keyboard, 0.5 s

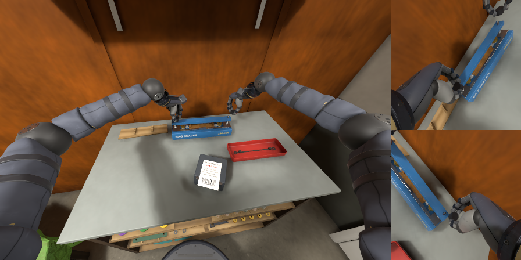R 203 402 581, -1 100 1, -48 -1 88, 16, tips 15 31 124, 24 61 125, 6 62 126, -10 43 56, -22 42 51. L -93 396 515, 0 100 2, -35 2 -94, 16, tips 16 -30 124, 24 -60 125, 7 -62 125, -10 -43 56, -22 -42 51. Base. Head 0 43. Camera 548, 0 68 73, 100 0 0

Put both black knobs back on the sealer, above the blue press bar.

R> a17 f5 s4 q2 x15 L> a14 f9 w25 q1 x15
